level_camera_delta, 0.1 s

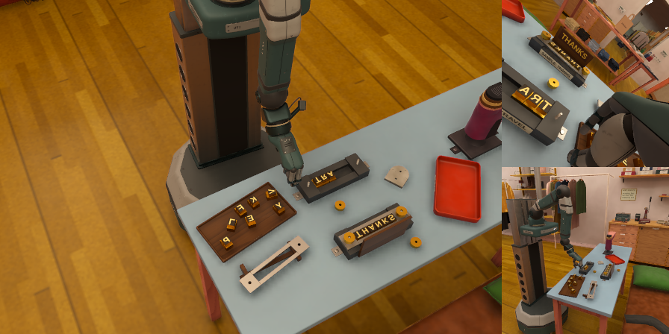R 95 1108 788, -2 100 -1, 36 0 -93, 15, tips 15 25 124, 16 69 126, 6 43 73. Camera 1894, -1 80 59, 100 1 0

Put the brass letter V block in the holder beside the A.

R464502491499509501501t500500500i500500500m500501501
